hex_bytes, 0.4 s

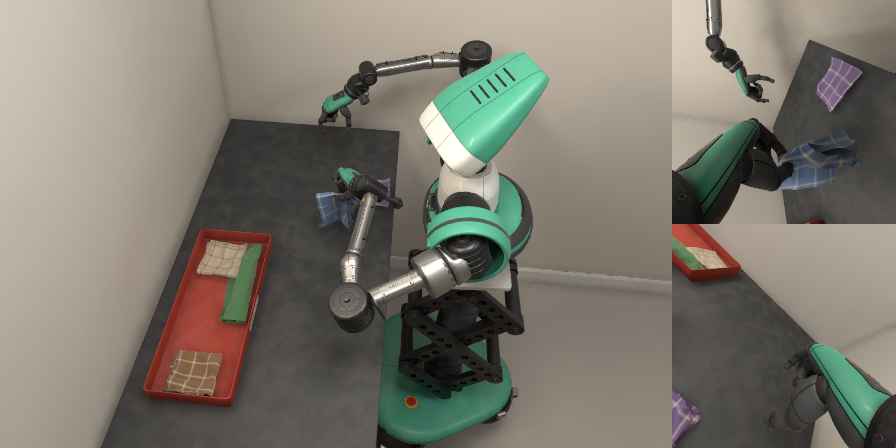R -7 1210 1543, 0 100 -1, -100 0 -5, 47, tips 15 4 124, 15 89 125, 6 43 74, -10 40 66, -21 39 59. L 6 1197 1212, -55 82 15, -9 12 -99, 0, tips 15 -39 123, 16 -55 124, 6 -45 65, -10 -43 58, -21 -41 52. Base. Camera 2229, 0 74 68, 100 0 0

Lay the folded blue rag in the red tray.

80080080080080080082E8008008008008008008008008008008008008008008004FC90394388A80C7D2FFF80C7F77FF800800800800800800800800800800800800800800800
